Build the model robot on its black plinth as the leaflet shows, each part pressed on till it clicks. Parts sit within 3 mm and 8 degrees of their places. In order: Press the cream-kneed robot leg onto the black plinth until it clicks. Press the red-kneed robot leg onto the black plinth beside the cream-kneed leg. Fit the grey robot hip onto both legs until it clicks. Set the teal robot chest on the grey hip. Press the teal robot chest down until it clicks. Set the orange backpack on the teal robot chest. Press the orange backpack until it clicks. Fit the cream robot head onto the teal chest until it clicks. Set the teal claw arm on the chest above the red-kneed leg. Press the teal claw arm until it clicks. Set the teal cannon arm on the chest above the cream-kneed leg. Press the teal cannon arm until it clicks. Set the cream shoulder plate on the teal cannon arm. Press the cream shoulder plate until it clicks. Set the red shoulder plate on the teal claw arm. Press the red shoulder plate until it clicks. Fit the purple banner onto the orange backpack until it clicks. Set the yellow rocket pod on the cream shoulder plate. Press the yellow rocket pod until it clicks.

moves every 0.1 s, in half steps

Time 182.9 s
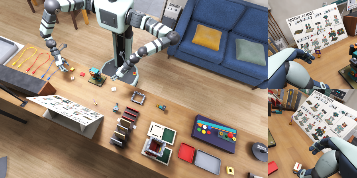C563 R382758422540591493506490401050t512508604i520570605m505570605r492534555e383661473 L480738398449583523541500591064t512499605i520422605m505422606r492466555e576682438

R499576470493480508500 L530502499
R498560477495486506500
R497542485496490505500 L497498503500500500500
R499528492497492503500 L499498504
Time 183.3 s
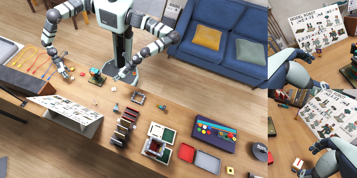C563 R382771417537593494516487402050t512508604i520570605m505570605r492534555e381676470 L482738397448582524541500591064t512499605i520422605m505422606r492466555e579684441

R501514496497496503500
hold
hold
hold
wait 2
